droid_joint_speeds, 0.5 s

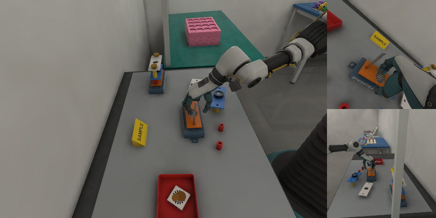R joints 20 20 68 -2 -57 36, 527 -458 73, 0 0 -100, 80 -61 0, 39, tips 15 19 125, 24 73 125, 6 73 125, -10 40 66, -21 39 60. Torso joints 425. Base. Camera 899 -117 538, -40 -63 -67, -81 59 -7

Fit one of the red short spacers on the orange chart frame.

[-0.29, -0.26, 0.52, -0.30, -0.26, 0.12, 0.72, 0.000, 0.004, 0.000, 0.000, -0.001, 0.000, 0.000, -0.001, 0.000, 0.000, 0.000, 0.000, -0.001, 0.000, -0.002, 0.000, 0.000, 0.000, 0.000]
